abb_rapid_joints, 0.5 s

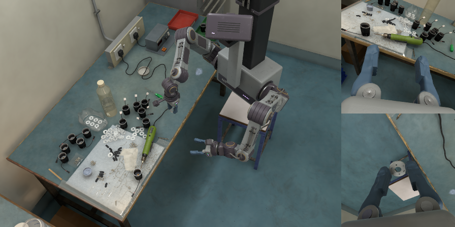R joints 146 8 39 93 48 -53 -13, 409 -125 239, 0 0 -100, 5 -100 0, 23. L joints 129 13 -10 109 -70 10 -67, 462 104 201, 52 -82 -26, -85 -53 0, 57. Torso joints 403. Base. Camera 1024 787 1632, -33 -51 -79, -77 63 -8
T_ROB_R: MoveAbsJ [145.9,8.0,39.4,93.1,48.1,-53.1,-13.0], vmax, fine, tool0;
T_ROB_R: g_MoveTo 23.0;
T_ROB_L: MoveAbsJ [129.0,12.5,-9.8,108.6,-70.0,9.8,-66.7], vmax, fine, tool0;
T_ROB_L: g_MoveTo 57.0;
Set_torso [403.0];
Set_base [0.0,0.0,0.0];

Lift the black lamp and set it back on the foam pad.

T_ROB_R: MoveAbsJ [145.0,4.9,40.4,89.9,47.3,-54.5,-13.5], vmax, fine, tool0;
T_ROB_R: g_MoveTo 18.3;
T_ROB_L: MoveAbsJ [129.0,12.6,-9.9,108.5,-70.0,9.7,-66.6], vmax, fine, tool0;
